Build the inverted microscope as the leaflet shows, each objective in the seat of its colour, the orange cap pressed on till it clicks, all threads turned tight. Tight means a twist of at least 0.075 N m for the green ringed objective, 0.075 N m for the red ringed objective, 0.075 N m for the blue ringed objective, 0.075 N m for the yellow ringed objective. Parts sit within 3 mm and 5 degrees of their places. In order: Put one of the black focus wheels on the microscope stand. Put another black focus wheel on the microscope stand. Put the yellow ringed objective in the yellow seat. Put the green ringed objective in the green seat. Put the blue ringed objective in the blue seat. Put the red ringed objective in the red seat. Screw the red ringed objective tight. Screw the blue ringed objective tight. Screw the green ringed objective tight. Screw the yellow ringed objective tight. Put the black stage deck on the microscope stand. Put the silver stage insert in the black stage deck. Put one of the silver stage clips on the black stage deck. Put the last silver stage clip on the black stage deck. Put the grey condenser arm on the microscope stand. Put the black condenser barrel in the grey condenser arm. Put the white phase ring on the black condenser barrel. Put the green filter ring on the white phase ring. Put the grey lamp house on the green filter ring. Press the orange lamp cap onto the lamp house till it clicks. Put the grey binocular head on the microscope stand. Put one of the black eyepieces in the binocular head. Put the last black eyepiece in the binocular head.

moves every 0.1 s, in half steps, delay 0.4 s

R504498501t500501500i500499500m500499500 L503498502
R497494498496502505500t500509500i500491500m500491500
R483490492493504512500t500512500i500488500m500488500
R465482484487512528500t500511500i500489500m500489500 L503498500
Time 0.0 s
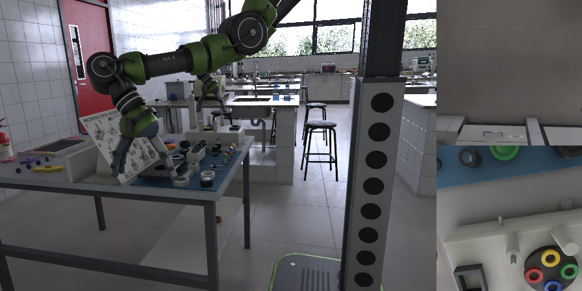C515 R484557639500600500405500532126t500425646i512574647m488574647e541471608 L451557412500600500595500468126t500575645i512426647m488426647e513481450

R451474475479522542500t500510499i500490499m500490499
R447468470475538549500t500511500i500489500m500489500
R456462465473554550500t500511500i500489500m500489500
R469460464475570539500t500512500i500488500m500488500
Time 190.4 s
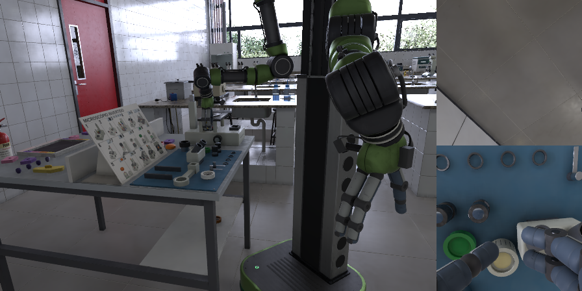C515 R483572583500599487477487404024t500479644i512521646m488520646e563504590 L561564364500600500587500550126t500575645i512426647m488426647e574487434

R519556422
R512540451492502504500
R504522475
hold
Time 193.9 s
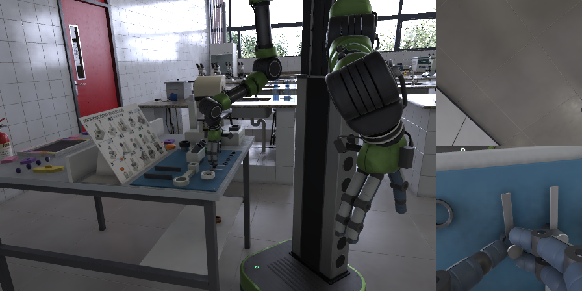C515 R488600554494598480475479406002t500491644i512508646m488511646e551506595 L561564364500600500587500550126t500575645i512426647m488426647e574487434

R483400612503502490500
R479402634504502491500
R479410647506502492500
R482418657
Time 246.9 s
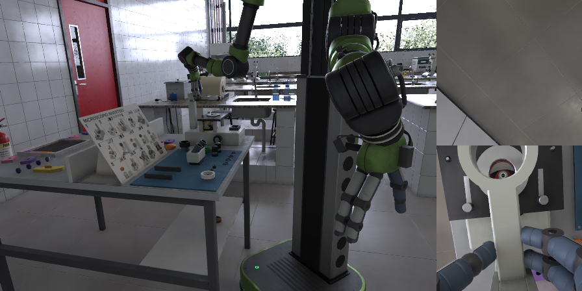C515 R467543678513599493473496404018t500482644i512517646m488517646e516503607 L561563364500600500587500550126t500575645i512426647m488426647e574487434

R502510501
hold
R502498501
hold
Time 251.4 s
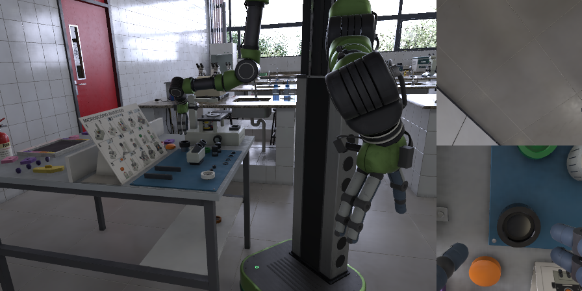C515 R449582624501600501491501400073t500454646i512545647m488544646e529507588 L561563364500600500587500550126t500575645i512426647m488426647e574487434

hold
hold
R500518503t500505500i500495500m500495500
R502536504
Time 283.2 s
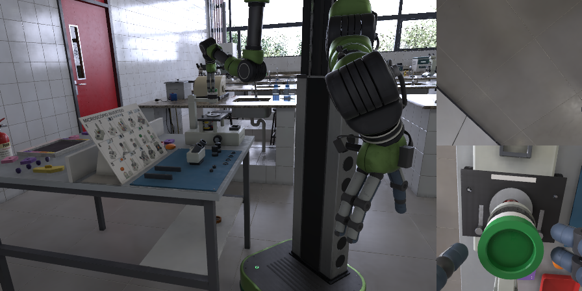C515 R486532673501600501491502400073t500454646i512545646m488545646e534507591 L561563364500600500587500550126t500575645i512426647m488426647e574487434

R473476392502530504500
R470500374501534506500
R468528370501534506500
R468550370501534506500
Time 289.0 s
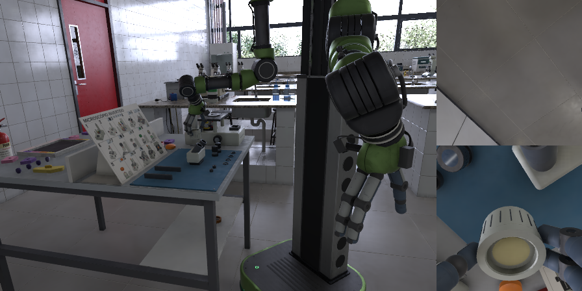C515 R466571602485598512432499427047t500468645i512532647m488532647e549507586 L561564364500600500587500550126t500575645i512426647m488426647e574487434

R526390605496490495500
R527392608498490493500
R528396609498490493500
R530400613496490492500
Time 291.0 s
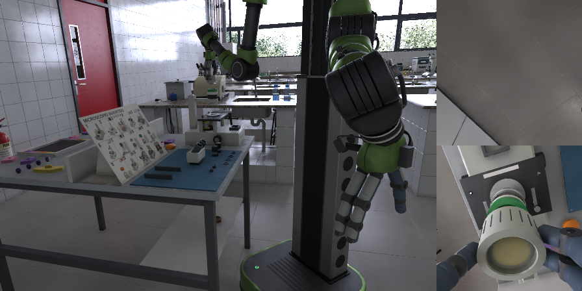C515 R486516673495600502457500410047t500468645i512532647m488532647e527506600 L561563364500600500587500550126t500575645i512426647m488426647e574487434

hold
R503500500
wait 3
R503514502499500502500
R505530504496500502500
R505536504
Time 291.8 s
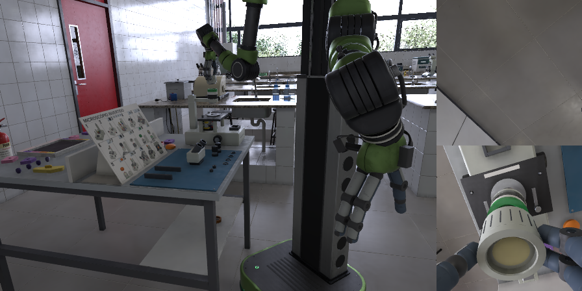C515 R486516673495600502457500410047t500468645i512532647m488532647e527506599 L561563364500600500587500550126t500575645i512426647m488426647e574487434

R502530504498500503500
R500520503
R499510504
R498504503
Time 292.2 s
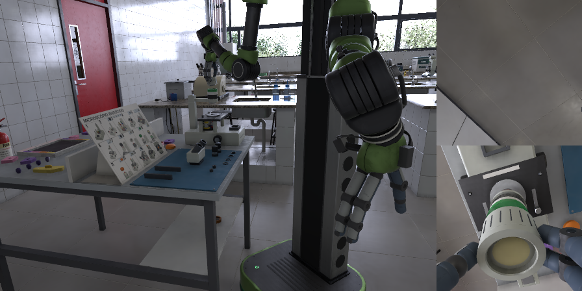C515 R486520673495600501457499410047t500468645i512532647m488532647e528506598 L561563364500600500587500550126t500575645i512426647m488426647e574487434

R496502505
R500504503502500507500
R504504501506500512500
R511506496508500519500
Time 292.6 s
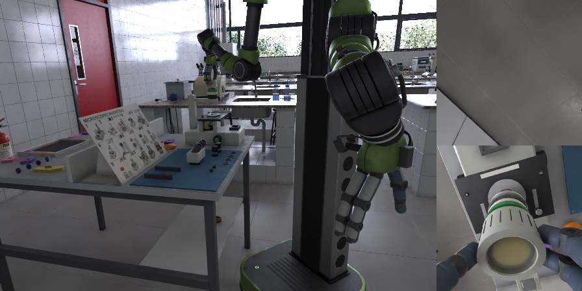C515 R486522673494600501457498410047t500468645i512532647m488532647e529507597 L561563364500600500587500550126t500575645i512426647m488426647e574487434

R514506495510500520500
R511506496508500516500
hold
hold
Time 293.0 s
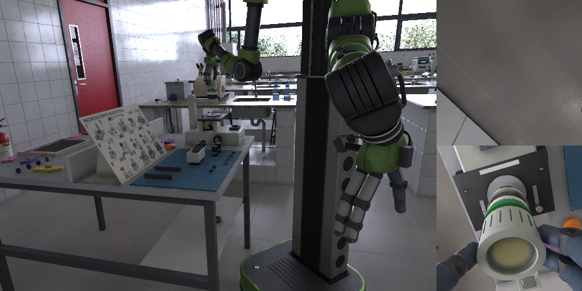C515 R485523673488599503457498410047t500468645i512532647m488532647e531507595 L561563364500600500587500550126t500575645i512426647m488426647e574487434

hold
hold
Rt500520495
Rt500515497i500485497m500485497
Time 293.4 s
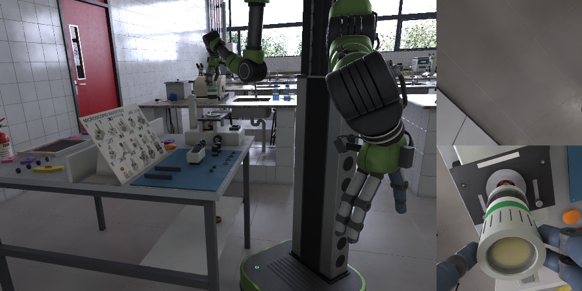C515 R487524673482598507458498409047t500468645i512532647m488532646e534508591 L561564364500600500587500550126t500575645i512426647m488426647e574487434

Rt500505499i500495499m500495499
R503500502t500499500i500501500m500501500
Rt500498500i500502500m500502500
Rt500498500i500504500m500504500
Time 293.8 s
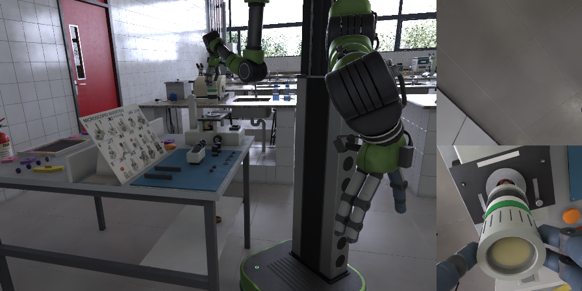C515 R486524673482598507458498409047t500468645i512532647m488532646e534508591 L561563364500600500587500550126t500575645i512426647m488426647e574487434

Rt500497500i500504500m500504500
Rt500488500i500511500m500511500
Rt500489500
Rt500492500i500507500
hold
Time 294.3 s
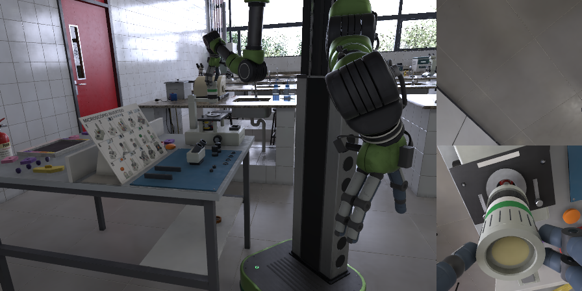C515 R487524673482598507458498409053t500465645i512535647m488535647e534508591 L561563364500600500587500550126t500575645i512426647m488426647e574487434

hold
R502498501
R500494503
R496482502
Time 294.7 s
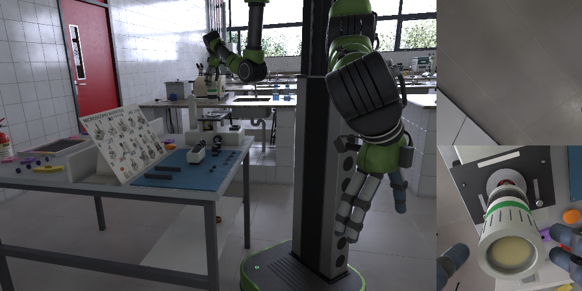C515 R487524673482598507458498409073t500454645i512544647m488545647e534508591 L561563364500600500587500550126t500575645i512426647m488426647e574487434

R486470499500496500500
R458466493502492501500
R429474484504486501500
R401504465504482501500
R385538450503480500500
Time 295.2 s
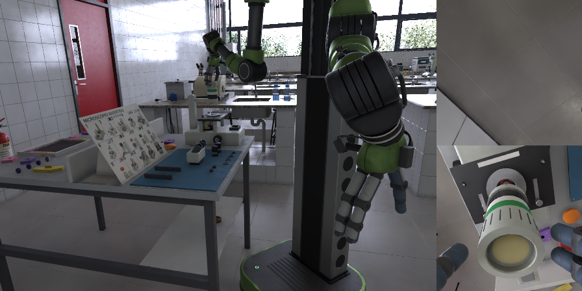C515 R486522673482598507458498409073t500454645i512544647m488545647e533507592 L561563364500600500587500550126t500575645i512426647m488426647e574487434

R384574435503482500500
R389600428500484500500
R399620429500484500500
R407630435499486502500
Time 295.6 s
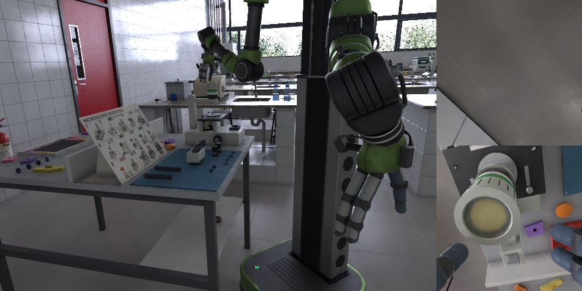C515 R474520669481598507465500406073t500454645i512544647m488545647e530507594 L561563364500600500587500550126t500575645i512426647m488426647e574487434

R412640441500486503500
R416646449500486503500
R418650453499486502500
R421652458498486503500
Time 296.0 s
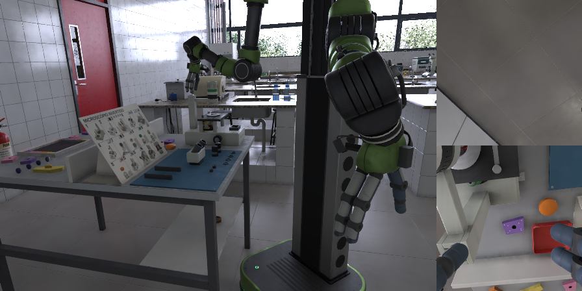C515 R456535658482598506474501404073t500454645i512544647m488545647e529507591 L561563364500600500587500550126t500575645i512426647m488426647e574487434

R426654459498486503500
R431650463498486503500
R441638468499488502500
R454618475499490502500
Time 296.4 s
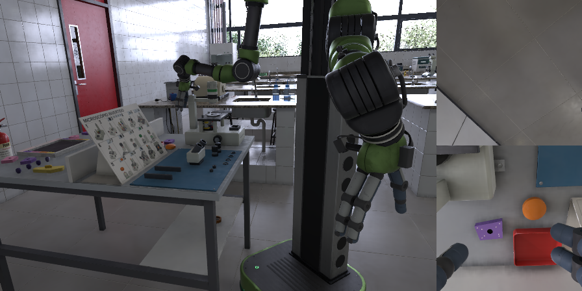C515 R441559650481598505481501402073t500454645i512544647m488545647e525507592 L561563364500600500587500550126t500575645i512426647m488426647e574487434

R469584482
R483554490500496503500
R492526494
hold
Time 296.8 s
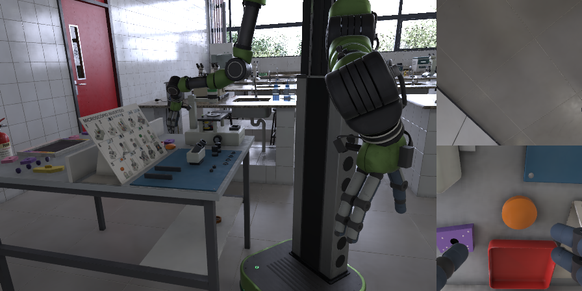C515 R430583644480598502489500401073t500454645i512544647m488545647e515504595 L561563364500600500587500550126t500575645i512426647m488426647e574487434

R500502500
hold
hold
R500518503t500505500i500496500m500496500
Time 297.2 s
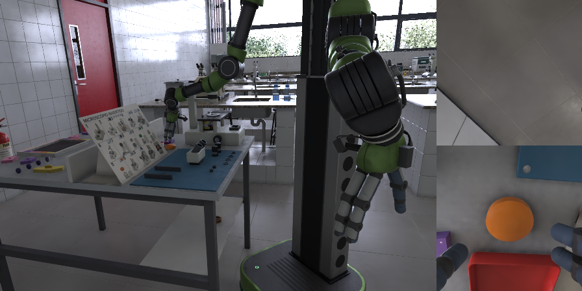C515 R427592642479598502491500400073t500454645i512544647m488545647e511503596 L561563364500600500587500550126t500575645i512426647m488426647e574487434

R500536503i500495500m500495500
R502550501t500505500m500495500
R502550501498498499500t500505500i500495500m500495500
R502542501t500505500i500495500m500495500
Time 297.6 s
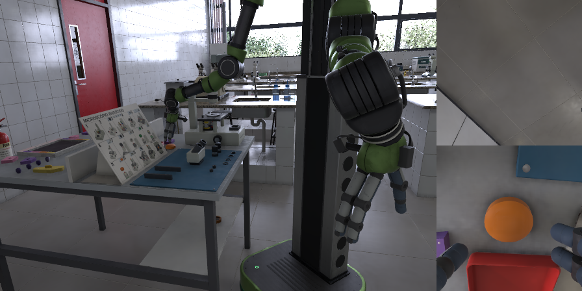C515 R426593642479598502491500400072t500455645i512544647m488545647e511503596 L561563364500600500587500550126t500575645i512426647m488426647e574487434

R503532502t500505500i500495500m500495500
R502520501t500505500i500495500m500495500
Rt500505500i500495500m500495500
R502504501t500505500i500495500m500495500
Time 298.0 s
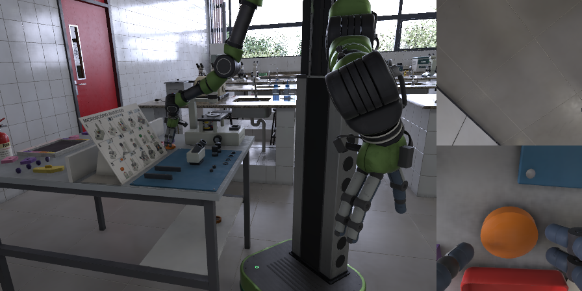C515 R426601642480598502492500400060t500461645i512538647m488539647e506501598 L561563364500600500587500550126t500575645i512426647m488426647e574487434

Rt500500501i500499500m500495500
Rt500504499i500497499m500497499
Rt500515496i500489498m500490498
R502500501t500526492i500481496m500483496
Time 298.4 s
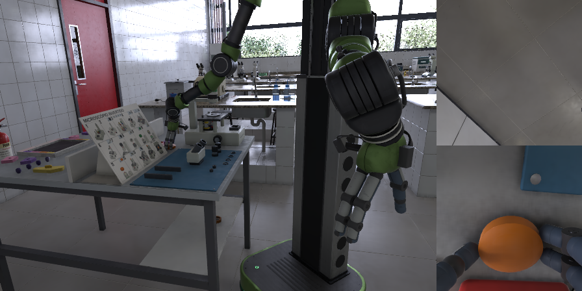C515 R426604642479598501492500400050t500466645i512534647m488534647e503500599 L561563364500600500587500550126t500575645i512426647m488426647e574487434

Rt500528491i500479495m500479495
R502496501i500478494m500478494
R502488501i500477494
R503476500
R502462501
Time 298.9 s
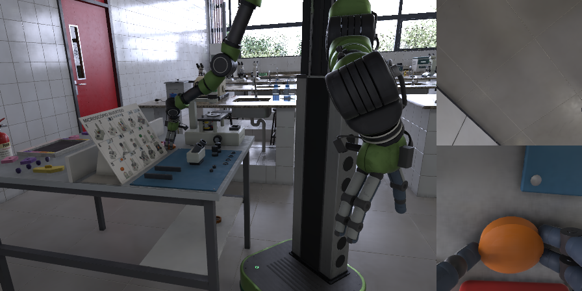C515 R427604642480598501492500400047t500469645i512533646m488533646e503500599 L561563364500600500587500550126t500575645i512426647m488426647e574487434

R503446502
R511428506
R522408511
R537390518500500497500
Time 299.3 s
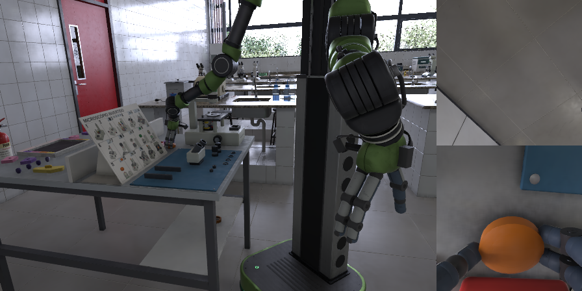C515 R427601642480598501492500400047t500469645i512533646m488533646e506501598 L561563364500600500587500550126t500575645i512426647m488426647e574487434

R548378523
R556370529501500496500
R562368531501500496500
R565366534
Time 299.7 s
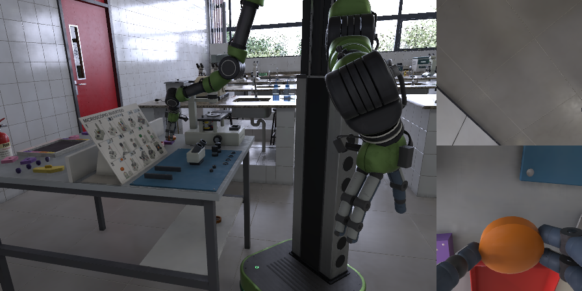C515 R429587643480598501492500400047t500469645i512533646m488533646e515504595 L561563364500600500587500550126t500575645i512426647m488426647e574487434

R569368535499500494500
R571370536
R572372537499502494500
R574374538499502494500
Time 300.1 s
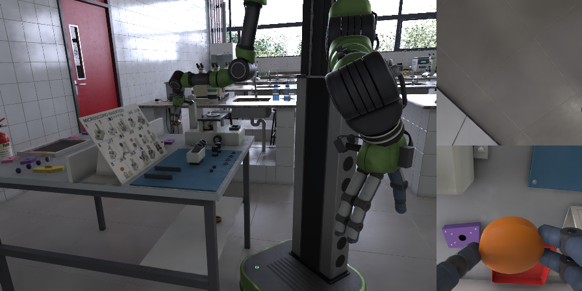C515 R439566648482598502492500400047t500469645i512533646m488532646e525507592 L561563364500600500587500550126t500575645i512426647m488426647e574487434

R575374539499500494500
R577376541499500494500
R582380544499500494500
R585384547499500494500
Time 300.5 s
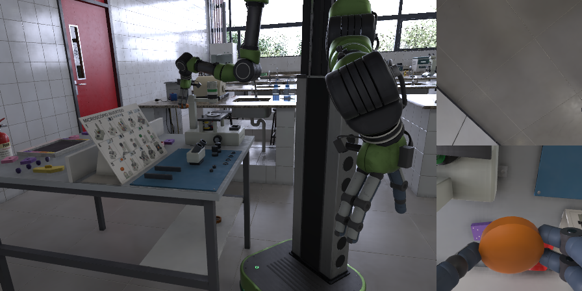C515 R450545653484599502491500400047t500469645i512533646m488532646e530507591 L561563364500600500587500550126t500575645i512426647m488426647e574487434

R591394551499500494500
R597408553500500493500
R599430555
R596452552499500494500
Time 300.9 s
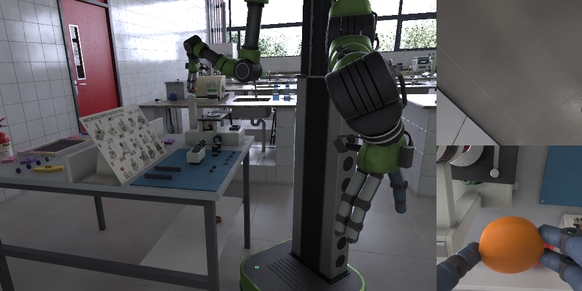C515 R463525660487599501491500400047t500469645i512533646m488532646e529507593 L561563364500600500587500550126t500575645i512426647m488426647e574487434

R581474546499500494500
R559490535
R536500522
hold
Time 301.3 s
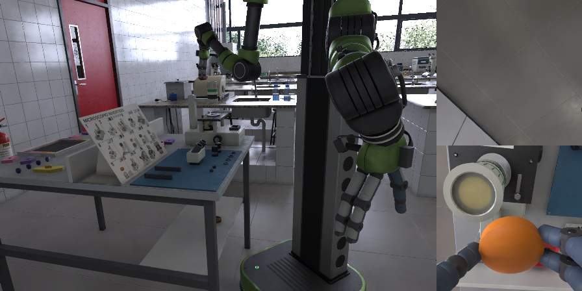C515 R479512668489599501491500400047t500469645i512533646m488532646e529507597 L561563364500600500587500550126t500575645i512426647m488426647e574487434

hold
hold
hold
R503518502498500499500
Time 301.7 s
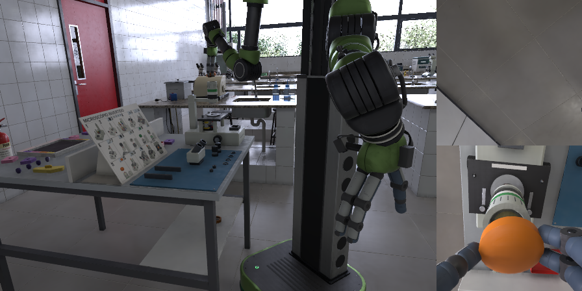C515 R486511672491600501491500400047t500469645i512533646m488532646e530507598 L561563364500600500587500550126t500575645i512426647m488426647e574487434

R502532504
R502538504
R502532504
R500520503
R499512502
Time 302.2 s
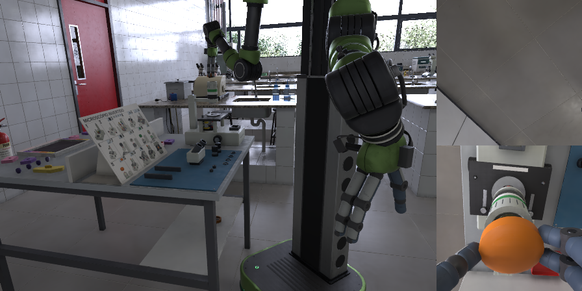C515 R487513673492600500491500400047t500469645i512533646m488532646e530507597 L561563364500600500587500550126t500575645i512426647m488426647e574487434

R496504502
R496502502
R499502502501500506500
R503504502500500513500
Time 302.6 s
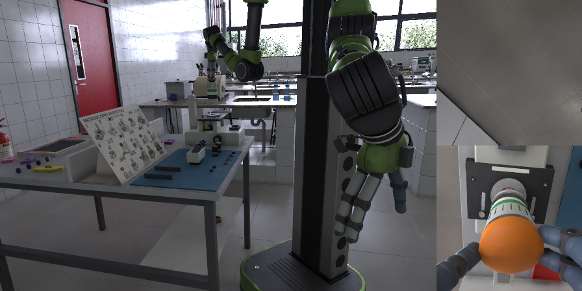C515 R486518673492600500491500400047t500469645i512533646m488532646e531507595 L561563364500600500587500550126t500575645i512426647m488426647e574487434

R507506500502500521500
R509506502502500524500
R507506500501500518500
hold
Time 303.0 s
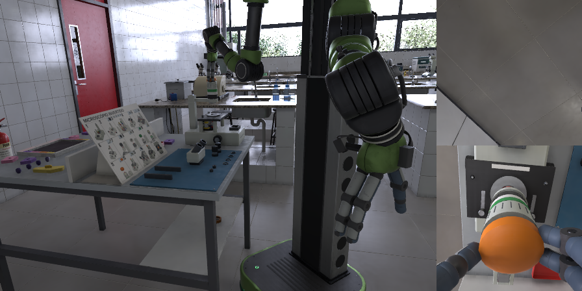C515 R486518673490599500491500400047t500469645i512533646m488532646e532507595 L561563364500600500587500550126t500575645i512426647m488426647e574487434

hold
hold
hold
R500508503
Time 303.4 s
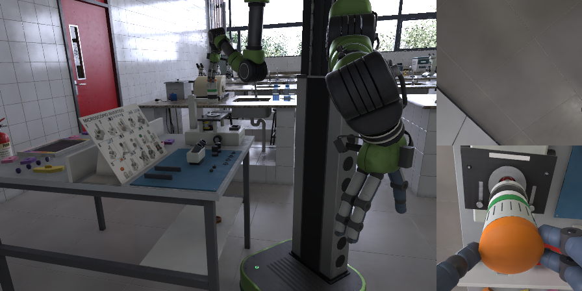C515 R486519673479598501491500400047t500469645i512533646m488532646e535508591 L561564364500600500587500550126t500575645i512426647m488426647e574487434

R502514504
R502518504
R501522506
R499524504
R499526504
R499528504t500527491
